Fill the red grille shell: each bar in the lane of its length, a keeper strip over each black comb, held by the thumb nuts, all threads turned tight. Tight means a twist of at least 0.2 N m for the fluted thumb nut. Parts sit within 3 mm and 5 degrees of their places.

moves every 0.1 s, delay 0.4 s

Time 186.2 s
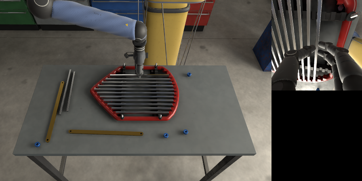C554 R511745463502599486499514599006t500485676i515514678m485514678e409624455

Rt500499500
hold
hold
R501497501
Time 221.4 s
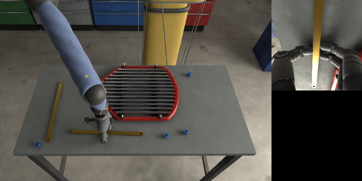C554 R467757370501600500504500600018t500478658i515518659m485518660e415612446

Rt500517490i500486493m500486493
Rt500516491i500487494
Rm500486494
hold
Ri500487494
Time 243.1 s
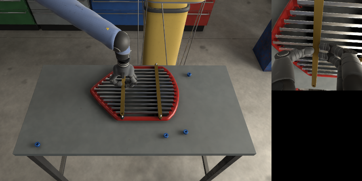C554 R489740436497600502600503500012t500480659i515515660m485515660e400601458

R502498501
R502499501
R501499501500499500500
R501500501
R501500502
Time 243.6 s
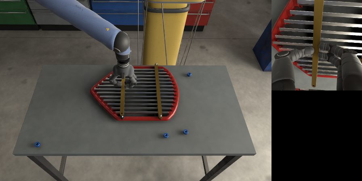C554 R488740436497600501600503500012t500480659i515515660m485515660e400601458

R501501502
R501502501
R501503501
R501503501
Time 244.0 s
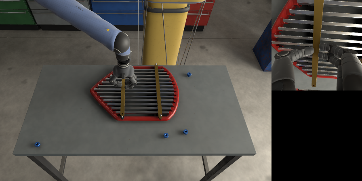C554 R489741435497600501600503501012t500480659i515515660m485515660e400602458

R502502502
R502500501
hold
hold
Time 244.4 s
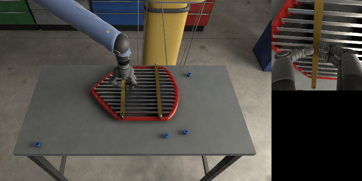C554 R488743435497600501600503501012t500481659i515515660m485515660e401603458

hold
R502500501
R502502501
R502503501
R502501501
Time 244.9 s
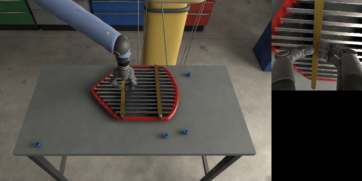C554 R488744436497600501600503501012t500480659i515515660m485515660e401604458

R502500501
hold
hold
hold
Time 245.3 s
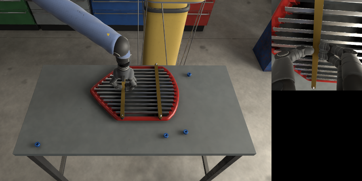C554 R488746436497600501600503501012t500480659i515515660m485515660e401605458

R501499501t500510494i500493497m500494497
Rt500499500i500499500m500499500
Rt500498500i500501500m500502500
Rt500497500i500503500m500503500
R501499501t500496500i500505500m500505500
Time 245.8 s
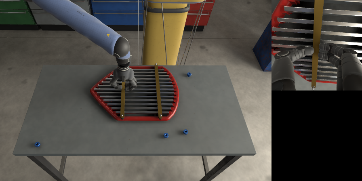C554 R488747436497600502600503500012t500480659i515515660m485515660e401605458

Rt500496500i500507500m500506500
Ri500505500
Rt500500499
hold
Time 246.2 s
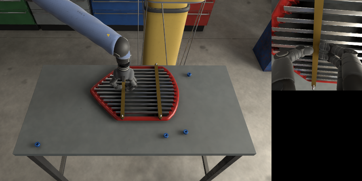C554 R489747436497600501600503501016t500478659i515517660m485517660e401605458

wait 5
R501498501
hold
R501497501
R501495501
R501492501e500494500
R501489501
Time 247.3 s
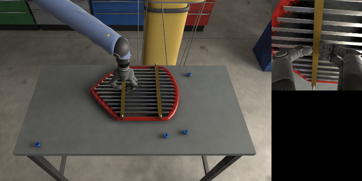C554 R489747436497600501600503501024t500476658i515523660m485522660e401605458

R499484498
R493479495500500499500
R489477493499500498500
R489478493499500498500
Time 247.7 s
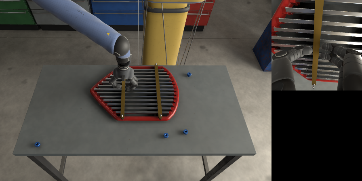C554 R488745436497600501600503501024t500476658i515523660m485522660e401604458

R493484495
R497492497
hold
hold
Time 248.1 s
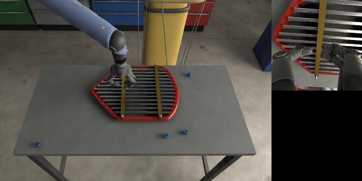C554 R485737433499600500600501501024t500476658i515523660m485522660e397599462

hold
Rt500497503i500503502m500503502
R501498501t500484514i500517513m500517513
Rt500462521i500541520m500541520
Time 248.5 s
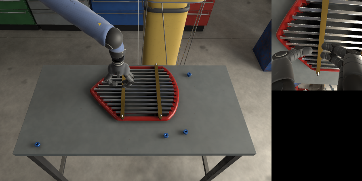C554 R484734432499600500600501501024t500476658i515523660m485522660e395597464

Rt500446515i500554515m500554515
Rt500454504i500547504m500547504
Rt500472497
Rt500487497i500512497m500512497
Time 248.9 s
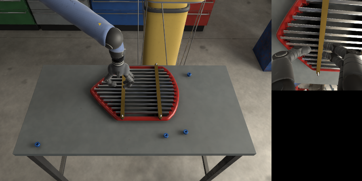C554 R484734432499600500600501501046t500465669i515534670m485534670e395597464

hold
Ri500502499
R496499497500497500500t500508500i500492500m500492500
R486499490500490500500t500512500i500488500m500488500
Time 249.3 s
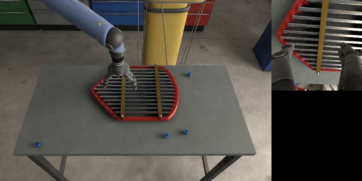C554 R484734432499600500600501501152t500411678i515588679m485587679e395597464

R475498481500482500500t500510499i500489499m500489499e489492513
R465498473500475500500t500508499i500490499m500490499e487488515
R459498468500471500500t500507500i500489500m500489500e488489515
R456498466499469500500t500506500i500488500m500488500e490491514
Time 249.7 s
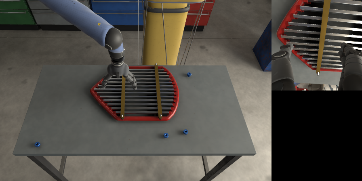C554 R482734430499600500600501504148t500414678i515585679m485584679e395597464

R455498465499468501500t500506500i500488500m500487500e493493510
R455498464499467501500t500507500i500488500m500488500e496493506
R455498465500467501500t500508500i500488500m500488500e499492501
R456498466500468501500t500509500i500488500m500488500e501492499
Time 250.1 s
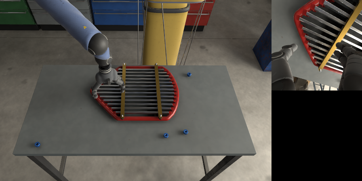C554 R467734418500600501592500540122t500425677i515570678m485570678e390593469

R456498465499468501500t500509500i500488500m500488500
R455497465499468500500t500509500i500488500m500488500
R455498466499468501500t500510500i500488500m500488500e503508497
R455497465499468501500t500510500i500488500m500488500e505507492
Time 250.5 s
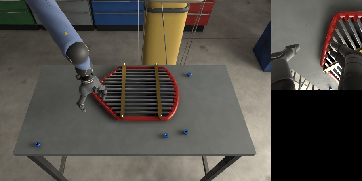C554 R447734403500600501562499578098t500434677i515555678m485554678e389589472

R455498466499467501500t500510500i500488500m500488500e509501486
R456497464499467501500t500511500i500488500m500488500e513500481
R456497465499468501500t500512500i500495500m500495500e513508482
R456498466499468501500t500512500i500495500m500495500e516509480
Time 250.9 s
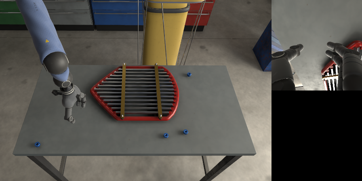C554 R428734388500600501520499598071t500446677i515540678m485540678e389588471

R455499467499467501500t500513500i500496500e520508473
R455499465499467501500t500505500i500499500m500499500
R457501466499469501500t500507497i500492498m500493498e530517467
R460504468499470502500t500504500i500499500m500499500e533529467
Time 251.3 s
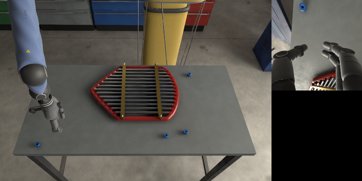C554 R409734372501600501473500596046t500460677i515529678m485528678e394588465

R470511477499477502500t500507498i500496499m500496499e531536472
R485519489499488501500t500513497i500492498m500492498e525534479
R496519498t500501500i500500501m500500501e516527489
R501509502t500497502i500504501m500504501
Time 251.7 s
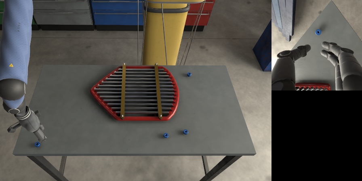C554 R389735357501600501432500574030t500470676i515523677m485524677e403591454

hold
hold
R502498502500500501500
R502499501
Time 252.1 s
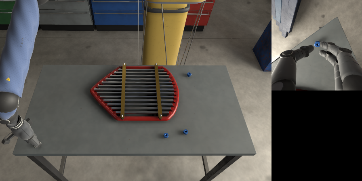C554 R383742352501600500421500562020t500477675i515520677m485521677e411602447

R502502501
R501509502
R501513502
R501514501
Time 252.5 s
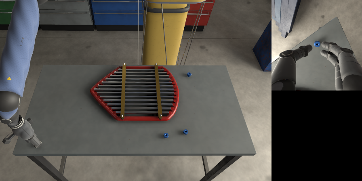C554 R383742352500600500421500562028t500474676i515525678m485525678e411602447

R501512501
R502511502
R501508502500499501500
R501505502
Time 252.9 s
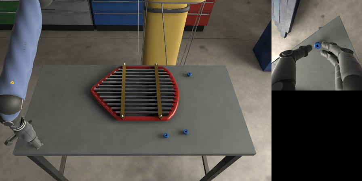C554 R383746352500600500421500562028t500474676i515525678m485525678e413605446

R501502502500500500500
R501499502
hold
hold
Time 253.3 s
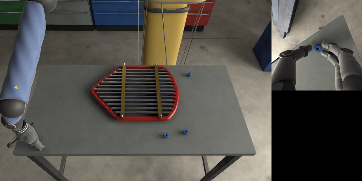C554 R383752352499600501421499561028t500474676i515525678m485525678e415609445

hold
hold
R501497503
R501496503
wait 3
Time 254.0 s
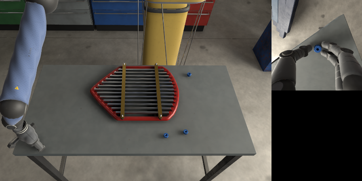C554 R383752352500600501421499561028t500474676i515525678m485525678e416610444

Rt500505500i500496500m500496500
hold
Rt500505500i500496500m500496500
Rt500505500i500496500m500496500
Rt500505500i500496500m500496500
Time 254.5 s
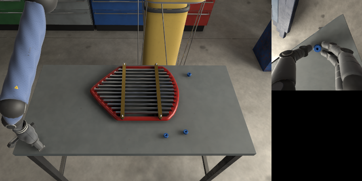C554 R383752352500600501421499561027t500474677i515524678m485525678e416610445

Rt500499500i500496500m500499500
Rt500505498i500497499m500497499
Rt500517493i500489496m500488496
Rt500526487i500482492m500481492
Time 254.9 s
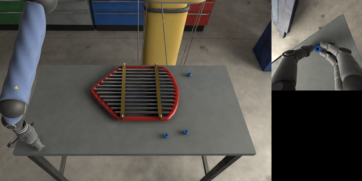C554 R383752352500600501421499561017t500480677i515520678m485520678e416610445

Rt500519491i500485494m500486494
Rt500518492i500484493m500485494
hold
hold
